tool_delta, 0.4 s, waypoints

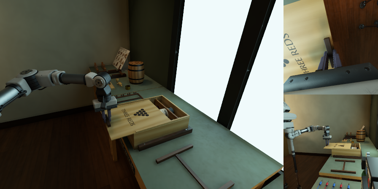R -183 455 624, 0 100 0, -91 0 -42, 15. Base. Camera 576, 0 44 90, 100 -1 0

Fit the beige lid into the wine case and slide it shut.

R500419499502500500485
